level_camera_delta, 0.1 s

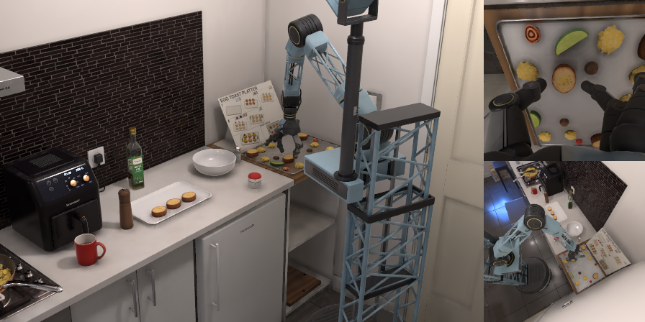R 232 1295 2922, 0 100 1, -68 -1 73, 65, tips 0 -46 175, 30 123 158, 0 43 178, -30 124 158. Camera 1354, 0 42 91, 100 0 0

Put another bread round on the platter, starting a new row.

R501505499500499500502t500500500i500503498m500501500r500501500
